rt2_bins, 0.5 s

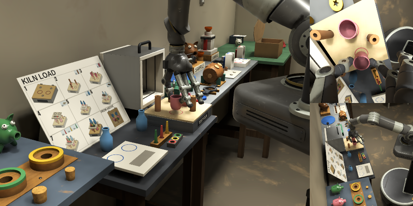R 657 -5 118, -1 0 -100, -99 -15 1, 43, tips 0 -34 176, 30 106 171, 0 32 178, -30 110 169. Base. Camera -431 701 534, 83 -46 -32, -49 -87 0

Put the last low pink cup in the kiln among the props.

0 128 128 123 128 128 128 208 128 128 128 128 128 128 128 128 128 128 128 128 128 128 128
